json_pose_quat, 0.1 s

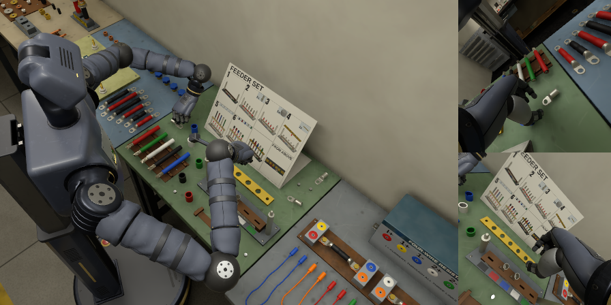R 479 -80 1003, 1 0 -100, 82 58 0, 14, tips 15 27 124, 15 68 126, 7 43 74, -10 40 66, -21 39 60. L 403 310 846, -1 2 -100, 91 42 0, 16, tips 15 -25 124, 15 -68 125, 6 -43 75, -10 -40 66, -22 -39 60. Base. Camera 204 -744 2027, 21 56 -80, 93 -36 0
{"right": {"position": [0.479, -0.080, 1.003], "rotation": [0.003, 0.460, 0.888, 0.000], "gripper": 0.014, "thumb": [0.015, 0.027, 0.124], "index": [0.015, 0.068, 0.126], "middle": [0.007, 0.043, 0.074], "ring": [-0.010, 0.040, 0.066], "little": [-0.021, 0.039, 0.060]}, "left": {"position": [0.403, 0.310, 0.846], "rotation": [0.009, -0.539, -0.842, -0.005], "gripper": 0.016, "thumb": [0.015, -0.025, 0.124], "index": [0.015, -0.068, 0.125], "middle": [0.006, -0.043, 0.075], "ring": [-0.010, -0.040, 0.066], "little": [-0.022, -0.039, 0.060]}, "base": [0.000, 0.000, 0.000]}

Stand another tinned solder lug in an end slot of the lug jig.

{"right": {"position": [0.480, -0.080, 1.002], "thumb": [0.014, 0.027, 0.124], "index": [0.015, 0.067, 0.126]}, "left": {"position": [0.401, 0.311, 0.845], "rotation": [0.010, -0.531, -0.847, -0.005], "index": [0.016, -0.069, 0.125]}}
